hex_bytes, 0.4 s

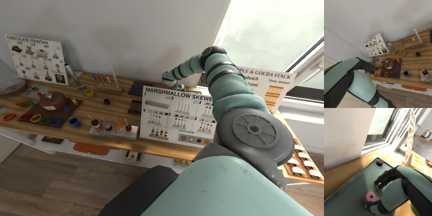R 157 548 609, -1 94 33, 100 0 3, 40, tips 12 13 104, 18 65 105, 3 66 105. L -345 88 118, 0 100 0, 63 0 -78, 81, tips 13 10 103, 18 -89 104, 3 -90 105. Base. Head -39 47. Camera 607, 5 78 63, 100 -6 0

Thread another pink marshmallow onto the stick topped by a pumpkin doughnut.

7B48308AF7F57FC81A9F87FF84A8008007BF8008007BF801800800800800800800000800800800800800800800800800800800800800800
